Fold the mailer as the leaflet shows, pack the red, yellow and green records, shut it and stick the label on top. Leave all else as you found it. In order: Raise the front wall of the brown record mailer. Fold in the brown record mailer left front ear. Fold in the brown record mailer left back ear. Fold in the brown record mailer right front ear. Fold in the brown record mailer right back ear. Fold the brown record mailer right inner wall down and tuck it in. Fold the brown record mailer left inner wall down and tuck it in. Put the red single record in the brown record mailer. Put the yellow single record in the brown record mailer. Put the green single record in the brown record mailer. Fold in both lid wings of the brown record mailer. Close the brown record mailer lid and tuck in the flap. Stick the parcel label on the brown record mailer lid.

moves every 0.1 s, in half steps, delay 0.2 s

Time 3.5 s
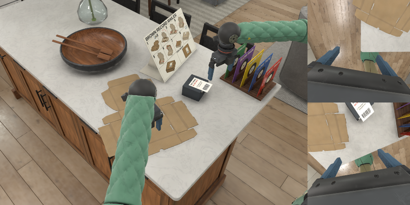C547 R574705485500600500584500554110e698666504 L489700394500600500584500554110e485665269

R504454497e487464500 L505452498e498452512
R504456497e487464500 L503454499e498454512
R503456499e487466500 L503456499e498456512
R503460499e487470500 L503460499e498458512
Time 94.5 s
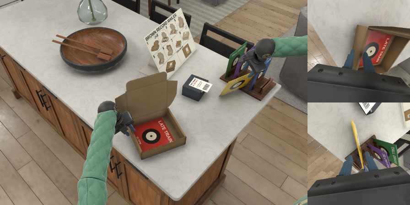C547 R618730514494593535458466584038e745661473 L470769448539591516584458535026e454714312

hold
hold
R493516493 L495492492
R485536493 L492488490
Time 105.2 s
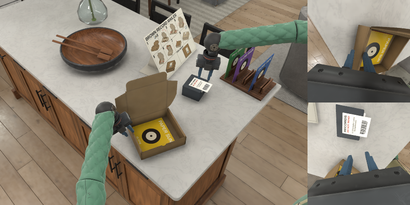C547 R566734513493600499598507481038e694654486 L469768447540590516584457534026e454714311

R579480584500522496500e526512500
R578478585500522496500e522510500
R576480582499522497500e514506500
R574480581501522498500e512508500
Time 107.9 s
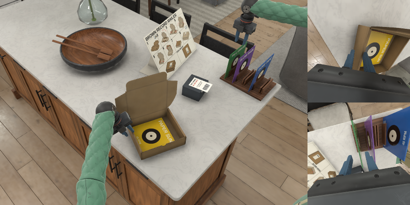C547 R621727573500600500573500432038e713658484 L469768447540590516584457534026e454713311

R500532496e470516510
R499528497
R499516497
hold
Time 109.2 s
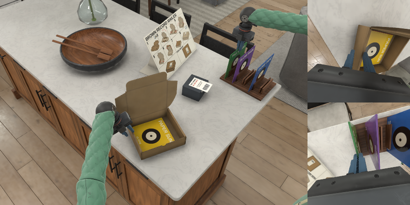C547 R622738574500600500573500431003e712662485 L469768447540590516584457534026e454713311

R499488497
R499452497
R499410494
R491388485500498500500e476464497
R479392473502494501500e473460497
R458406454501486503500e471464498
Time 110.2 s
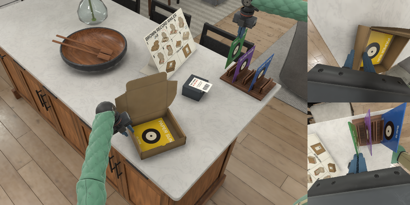C547 R612710564498600501579502439003e713649482 L469768447540590516584457534026e454714311

R428454419501480506500e460480503
R429458417501480506500e460484503
R431462415500482504500e457488504
R432468414500482504500e456490505
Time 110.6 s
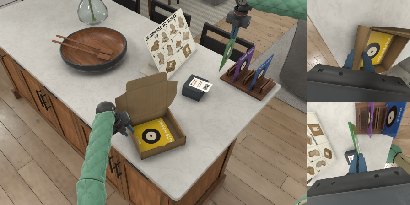C547 R598701548494600501587506451003e710644481 L469768447540590516584457534026e454714311

R434474410500480504500e456492505
R433478408501480506500e455490504
R433480408501480506500e453490503
R433480408500480504500e450492504
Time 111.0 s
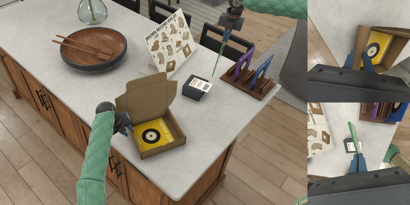C547 R583695531491600500593508463003e706641481 L469768447540590516584457534026e454714311

R435480409500480504500e447494504
R436486407500482504500e445494505
R437490405501482506500e445498505
R439498406501480506500e443500504
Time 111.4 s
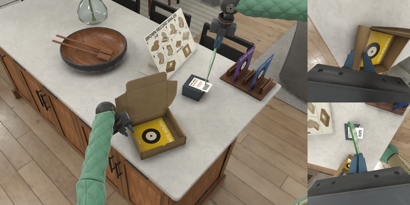C547 R569692512488599499597512477003e698638481 L469768447540590516584457534026e454713311

R440508405500480504500e440502505
R440510405498480506500e440504505
R442512404498482506500e440506505
R444514405500482504500e434508503
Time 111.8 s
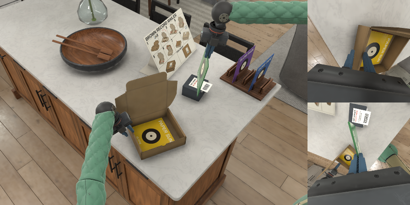C547 R555693493485599498598515491003e690636481 L469768447540590516584457534026e454713311

R441514406501480506500e428506502
R439516409501480506500e423510501
R433520412501480506500e417514500
R427528425500482504500e408520499
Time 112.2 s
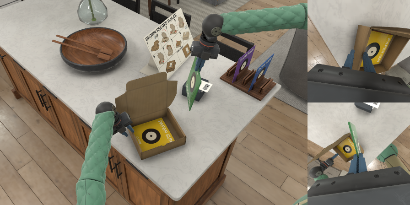C547 R543696473482598496598518505003e678635481 L469768447540590516584457534026e454714311

R419534437500482504500e402526497
R414538445501480506500e399530495
R412540449501480506500e398538492
R413540450500480507500e398542489
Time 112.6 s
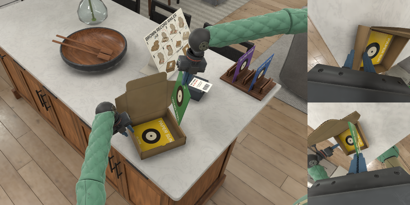C547 R523704457480598494596521520003e660638480 L469768447540590516584457534026e454714311

R412542451500482507500e397546487
R411540460501482506500e398546482
R411542469501484506500e400548479
R430530486
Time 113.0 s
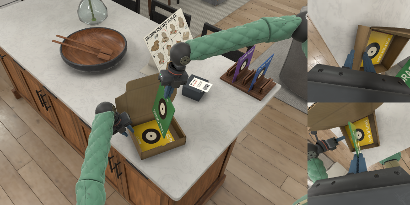C547 R507712449477597491592524531003e640645477 L469768447540590516584457534026e454714311

R455522500
R481506507
hold
R504496500500498500500
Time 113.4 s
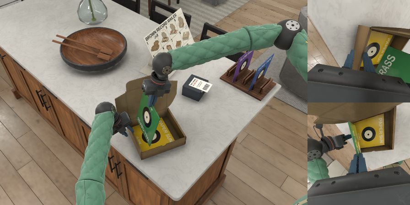C547 R493719446476597490590526536003e630649474 L469768447540590516584457534026e454713311

hold
hold
hold
hold
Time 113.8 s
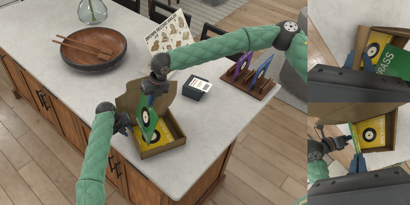C547 R493719447476597490589526537003e630649474 L469768447540590516584457534026e454713311

R504496500
R508496503
hold
hold
hold
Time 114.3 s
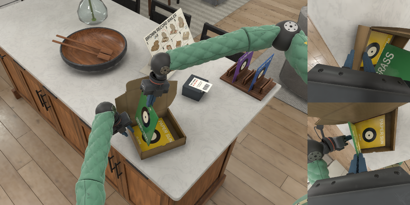C547 R493719447477597490589525537003e631649475 L469768447540590516584457534026e454713311

R485514505
R469534511
R470552509
R483558504e464546494
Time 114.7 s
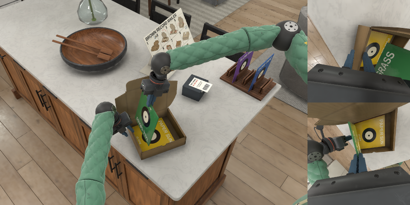C547 R491721448477597490589525537003e627652474 L469768447540590516584457534026e454713311

R494562498e474540496
R499558497
R500548496
R502530497500500500540
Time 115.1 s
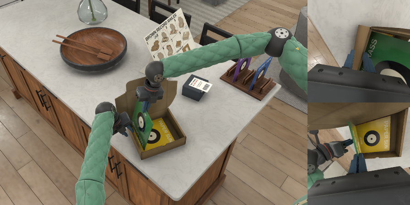C547 R487734449477597490589525537003e624658474 L469768447540590516584457534026e454713311

R501512498502500501540
R503502499502500501540
R503496499499500502540
hold
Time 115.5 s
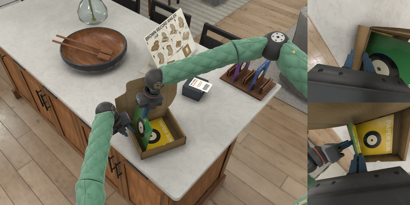C547 R487740448476597491589525537016e623661474 L469768447540590516584457534026e454713311

hold
R509500501
R533514512
R559532523e532522520
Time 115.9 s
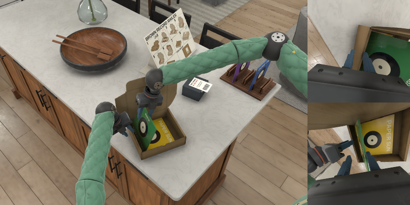C547 R487740448476597490589526537044e624661474 L469768447540590516584457534026e454713311

R572546529
R570552528
R563560524
R555564521e525544516
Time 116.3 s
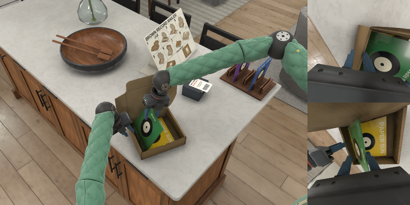C547 R498747453476596490589526537044e635664480 L469768447540590516584457534026e454713311

R546570517e519544512
R542576515501500498500e509544508
R535576513502500497500
R529576511504500493500
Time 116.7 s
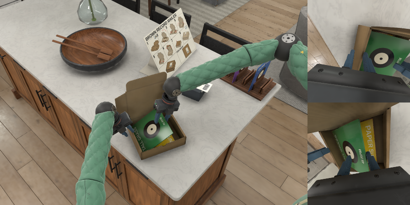C547 R508762457476597490589526537044e642671483 L469768447540590516584457534026e454714311

R520566506504500490500
R510542504504500490500
R508520503505502489500
R509504501505502489500e465500487
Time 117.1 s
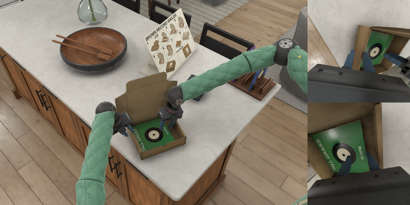C547 R513777459481598492590521538044e640677483 L469768447540590516584457534026e454713311

R507488500504500493500
R508482503
R506486502
R504492500
